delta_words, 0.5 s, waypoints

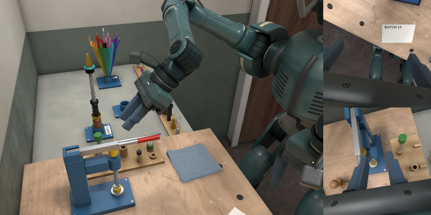R -79 420 551, -66 72 -22, -31 1 95, 30. L 252 410 309, 0 100 0, -55 0 83, 110. Base. Camera 1440, 1 57 82, 100 -1 0

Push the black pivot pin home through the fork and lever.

R right 26 down 72 away 67 tipaway 2 tipright 4 L right 0 B500500500
